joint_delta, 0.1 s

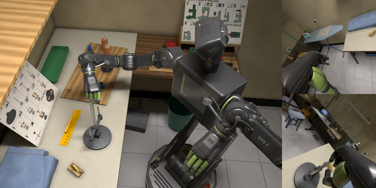R joints 18 52 11 98 101 -95 -60, 422 -345 232, 17 23 -96, 26 93 27, 13, tips 17 28 107, 17 67 108, 6 43 74, -10 40 66, -21 39 60. L joints 124 70 -75 129 98 -100 60, 343 257 447, 0 -1 -100, -100 0 0, 96, tips 15 12 123, 21 -106 124, 4 -106 125, -13 -107 122, -28 -104 102. Torso joints 468. Base. Camera 793 489 1311, -41 -52 -75, -80 60 2

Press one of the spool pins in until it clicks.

R536503462475499489538500t500500500i500500500m500500500r500500500l500500500 L500500500500501500500500
